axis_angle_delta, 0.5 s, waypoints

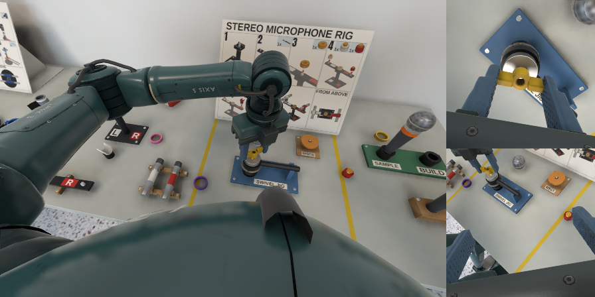R 301 -294 286, 45 63 -64, 79 -61 -5, 110. L 400 8 102, 0 0 -100, 58 -81 0, 47. Base. Head 13 53. Camera 102 17 494, 59 14 -80, 23 -97 0

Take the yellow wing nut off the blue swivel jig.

right position: 0.5 1.3 -0.8; rotation: 0.00 0.01 1.00 2.3; gripper: 10.5
left position: 0.3 0.3 1.2; rotation: 0.00 -0.06 1.00 1.9; gripper: 3.7
base: 0.0 0.0 0.0
head: -0.1 -0.1
